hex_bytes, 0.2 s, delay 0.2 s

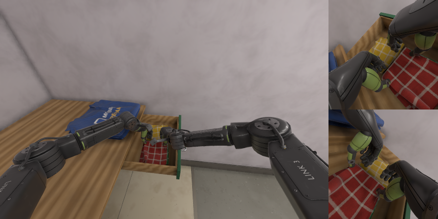R -6 573 481, -15 97 20, -20 -23 95, 31, tips 15 24 124, 21 70 125, 4 70 125, -12 70 121, -28 71 109. L -98 576 491, 4 99 -13, -43 -10 -90, 30, tips 15 -24 124, 21 -70 126, 4 -70 125, -12 -70 122, -28 -72 109. Base. Head 0 36. Camera 1317, 0 59 81, 100 0 0

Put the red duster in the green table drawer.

7F584A793800800800AEB8008008008008008008008008008008008008008008007E67C9781800800800AF1800800800800800800800800800800800800800800800800800800800800
